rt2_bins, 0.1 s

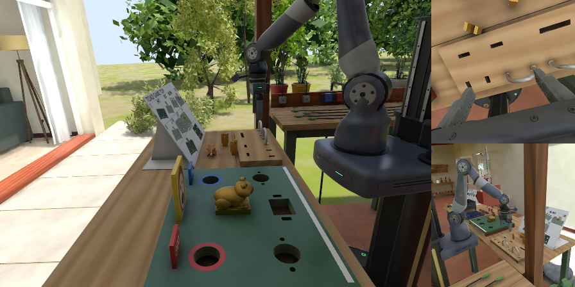R 309 -266 158, 0 1 -100, -15 -99 -1, 96. Base. Camera 599 677 393, -12 -93 -34, -99 14 -5

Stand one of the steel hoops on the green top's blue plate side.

0 121 110 128 128 128 128 25 128 128 128
